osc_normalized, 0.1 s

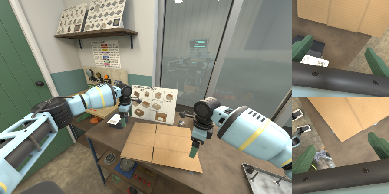R 584 -28 159, 0 2 -100, 99 -11 0, 110. L 610 378 152, 0 -1 -100, -96 -27 0, 110. Base. Head 26 26. Camera 196 40 565, 81 40 -43, 44 -90 0

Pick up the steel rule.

[0.000, 0.000, 0.000, 0.000, 0.000, 0.000, -1.00, 0.000, 0.000, 0.000, 0.000, 0.000, 0.000, -1.00, 0.014, -0.022, 0.012, 0.000, 0.000]
